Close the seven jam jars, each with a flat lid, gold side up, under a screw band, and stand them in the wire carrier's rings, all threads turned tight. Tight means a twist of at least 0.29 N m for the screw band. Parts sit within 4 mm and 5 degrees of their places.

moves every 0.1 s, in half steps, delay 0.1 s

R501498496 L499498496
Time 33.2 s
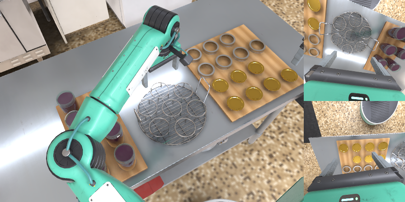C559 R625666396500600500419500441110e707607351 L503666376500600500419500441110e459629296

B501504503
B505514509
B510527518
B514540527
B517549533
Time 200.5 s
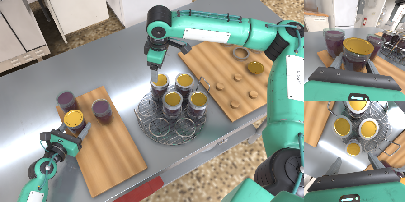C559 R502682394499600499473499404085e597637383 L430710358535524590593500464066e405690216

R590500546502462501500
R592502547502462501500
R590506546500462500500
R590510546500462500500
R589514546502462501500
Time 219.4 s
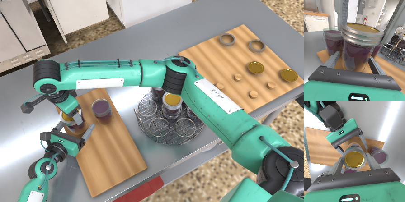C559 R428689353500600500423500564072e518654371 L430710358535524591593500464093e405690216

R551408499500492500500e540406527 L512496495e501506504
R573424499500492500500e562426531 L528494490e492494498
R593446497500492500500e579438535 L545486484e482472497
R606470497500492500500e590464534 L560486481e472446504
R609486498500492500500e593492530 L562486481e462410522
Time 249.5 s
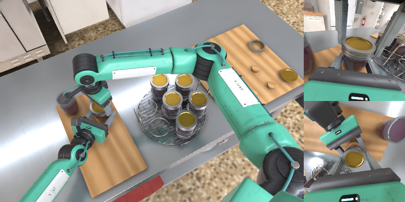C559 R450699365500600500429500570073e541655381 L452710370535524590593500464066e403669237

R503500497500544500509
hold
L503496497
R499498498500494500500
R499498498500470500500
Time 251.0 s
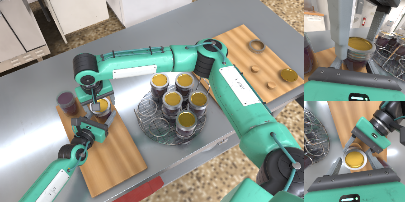C559 R450699365500600500415500448082e542652382 L452710371535524590593500464066e403669237

R501496496500400500500
R501496496500400500500
R501498498500400500500e494492500
R501498498500400500500
R501498498500400500500
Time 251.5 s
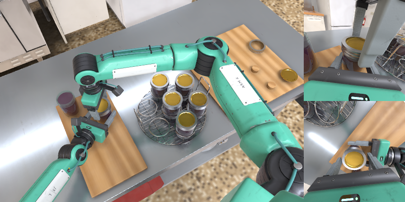C559 R450699365500600500492500400082e542650382 L452710371535524590593500464066e403669237

R501496498500412500500
R501496496500428500500e498496499
R501498496502458501500
hold
hold
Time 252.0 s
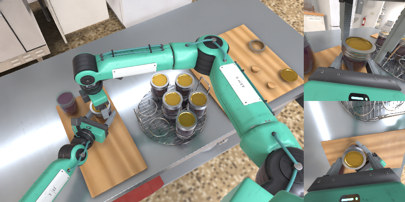C559 R450699365500600500552500415082e542649382 L452710371535524590593500464066e403669237

R501498498500502500489
hold
hold
R501498496500500500495
hold
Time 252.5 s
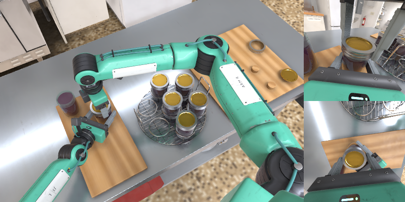C559 R450699365500600500551500414073e542649382 L452710371535524590593500464066e403669237

hold
R501498496500504500500
R501498496500530500500
R501498496498558499500
R501498496498582499500e494502498
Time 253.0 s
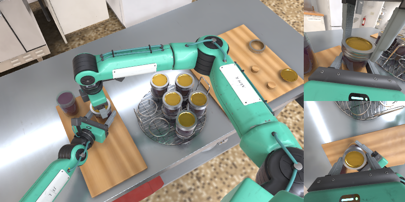C559 R450699365500600500543500410073e542649382 L452710371535524590593500464066e403669237

R501498496500596500500
R501498496500602500500
R501498496498604499500
R501498496498602499500
R501498496500602500500e494502498
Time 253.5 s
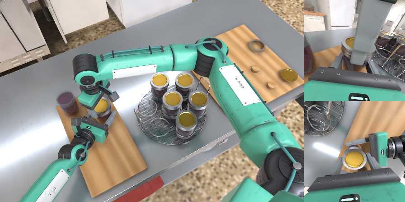C559 R450699365500600500451500413073e542651382 L452710371535524590593500464066e403669237

R501498496500604500500
R501498496500604500500
R501498496500602500500
R501498496500602500500
R503498497500602500500e499508498
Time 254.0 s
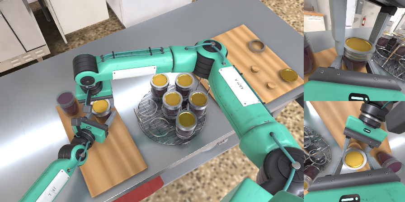C559 R450699365500600500400500491073e542653382 L452710371535524590593500464066e403669237

R503498497498600499500
R501498496498590499500
R501498498500576500500
R501498498502546501500 L499496498
hold
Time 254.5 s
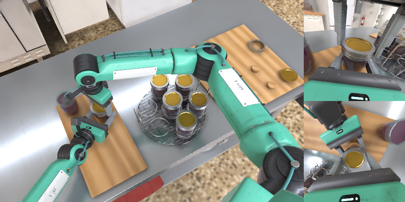C559 R450699365500600500423500564074e542655381 L452710370537525590592500462066e404673235

hold
hold
R499498498500504500490 L500496500502496501527
hold
L498500499
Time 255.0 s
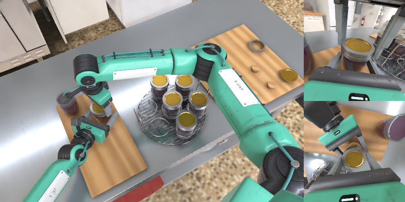C559 R450699365500600500426500567073e542656381 L452710370536524590593500463089e404673235

hold
R501486498e498490501
R501464498e495478503
R502434499
R505406497
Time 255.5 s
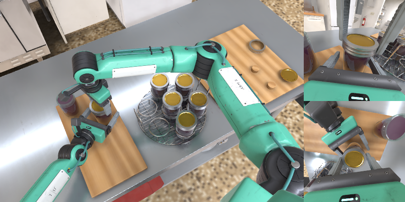C559 R450695365500600500426501567073e541653382 L452710371535524591593500464093e404670236

R515396498e498440506
R529394501e518424510
R552406508500502500500e544420513 L498494485e506518495
R576426513e569438515 L492492464e485490474
R593452516e590452515 L484490443e471480458
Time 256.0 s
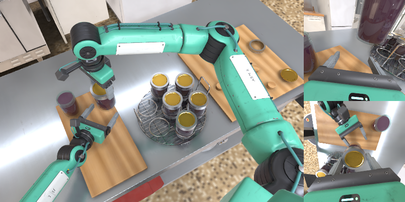C559 R458670367500600500427500568073e546637384 L451710369535524591593500464093e403670236

R604476517e601474512 L478486428e469490438
R604488517500502500500e600494508 L468484426e476526415
R599496518e597504503 L454486432
R582498512 L441490455
R560498508 L424492481
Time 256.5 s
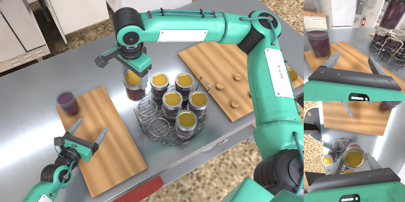C559 R485666372500600500427500569073e573631387 L441707352535524591593500464093e396670218

R538498505 L417496504500500500500
L418498521
L422498531
R501496498 L423496533
L437496535
